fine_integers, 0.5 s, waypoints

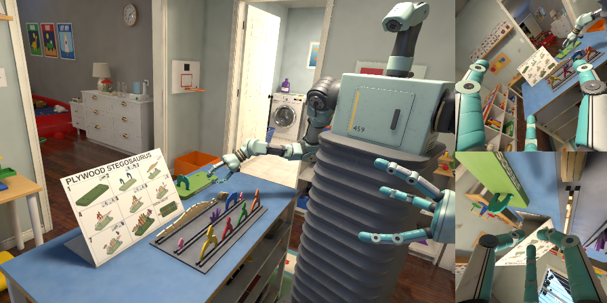R 251 -584 131, 70 -37 -61, 46 89 -2, 24, tips 0 -20 146, 17 10 146, -17 10 147. L 437 149 415, 12 -99 -7, -98 -11 -16, 142, tips 0 82 147, 71 -41 147, -71 -41 147. Base. Camera 989 287 652, -65 -69 -32, -74 67 7
25132,-58370,13147,5180,21807,-2787,2413,0,-2042,14626,1712,983,14646,-1726,1014,14664,43715,14880,41487,12788,-13288,13775,14210,0,8201,14656,7109,-4106,14652,-7110,-4106,14652,0,0,0

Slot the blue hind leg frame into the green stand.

21268,-48702,14086,-1693,22571,711,2371,0,-2048,14624,1663,988,14674,-1676,1018,14671,43735,14843,41459,12786,-13295,13778,14210,0,8202,14656,7110,-4106,14652,-7110,-4106,14652,-1,2,0
